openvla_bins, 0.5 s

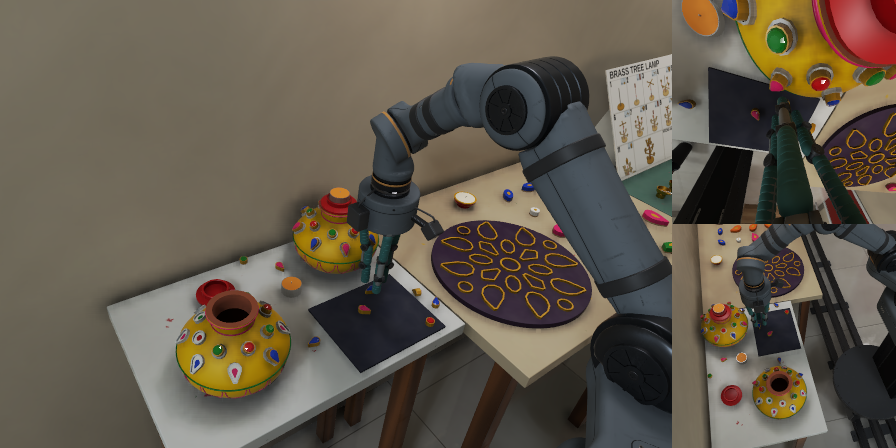R 73 102 929, -7 81 59, -8 -59 80, 23. Base. Camera 1426, 7 -80 -59

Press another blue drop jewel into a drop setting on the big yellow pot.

128 130 133 128 129 128 45 128 128 128
